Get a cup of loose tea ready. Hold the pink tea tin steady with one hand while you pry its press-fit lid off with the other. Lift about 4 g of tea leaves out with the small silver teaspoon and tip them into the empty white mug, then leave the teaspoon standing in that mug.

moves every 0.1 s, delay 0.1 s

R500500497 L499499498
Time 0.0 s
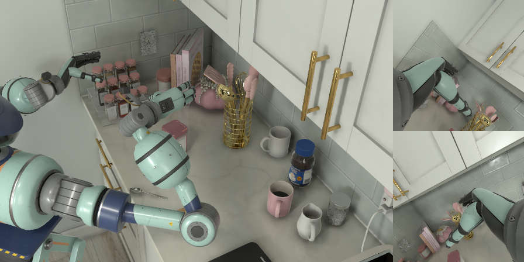C538 R481691548495539592595473516096t515488623i521606624m504606625r487607622e502739460 L419700595596512524520525405096t515512623i521394624m504394625r487393622e322740601

R500496497 L500496498
R500490497e499486496 L500489498e496496500
R500482497e500479498 L499481498e495487500
R499474497e499469496 L499473498e496481500
R499472498e498465493 L499472498e497480500
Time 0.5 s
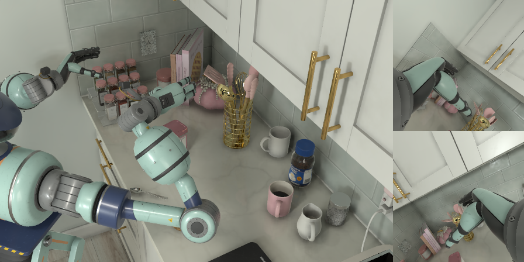C538 R481685548495539592595474516096t515488623i521606624m504606625r487607622e502732459 L419693595596512524520525405096t515512623i521394624m504394625r487393622e322733601

R500471498e498464492 L500471498e497480500
R500475497e499471496 L500475498e496482500
R500482497e501482504 L500482498e494486500
R500492497e501492505 L499491498e492495501
R500498498e500495501
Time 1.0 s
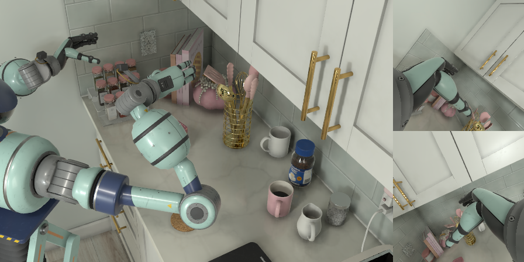C538 R481674548495539592595474516096t515488623i521606624m504606625r487607622e502722459 L419682595596512524520525405096t515512623i521394624m504394625r487393622e322723601

hold
hold
hold
R501501498499499501500 L502501498500501501500
R504505501497497501500 L504505500500503502500
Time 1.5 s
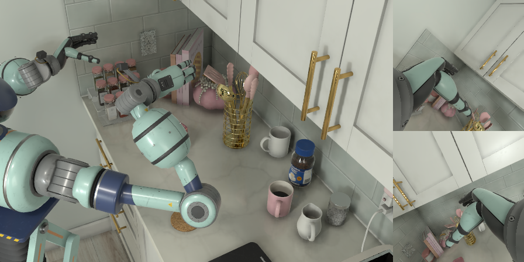C538 R481674548495539592595474516096t515488623i521606624m504606625r487607622e502722460 L419682595596512524520525405096t515512623i521394624m504394625r487393622e322722601

R508512504495495503500 L508512504500507504500
R512517507492494504500 L512518506500510506500
R516521511489492505500 L516524508500513507500e480517500
R518524512487490506500 L518527509500515508500e478514500
R519527512487490506500 L518528509500516509500
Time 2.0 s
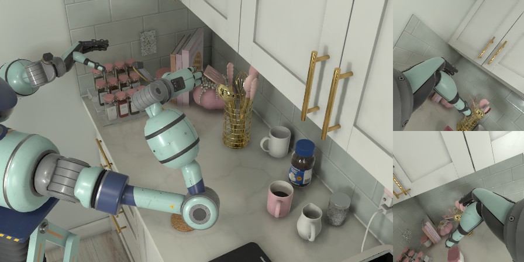C538 R487682552483550585594483530096t515488623i521606624m504606625r487607622e502729464 L426692598597522508502525403096t515512623i521394624m504394625r487393622e317727602

R519529513486490506500 L520530509500516510500
R516531516486490505500 L520530509500516510500
R513535519485490503500 L521531509500516509500
R508539521485490501500 L521532510499516509500
R505540523486492499500e503489508 L522535511499515509500e503492501
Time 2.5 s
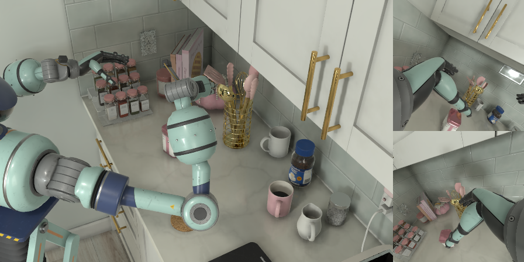C538 R495702563462570561586503550096t515488623i521606624m504606625r487607622e502730465 L438711603589539477467522408096t515512623i521394624m504394625r487393622e311730602

R500540526488493496500e503494521 L523537511500514509500
R494540530489494494500e503504535 L524542511500514509500
R489539531490495492500 L525543511499513508500
R485539532491495491500 L525546511498512507500
R484538532491495490500 L524545510499510506500
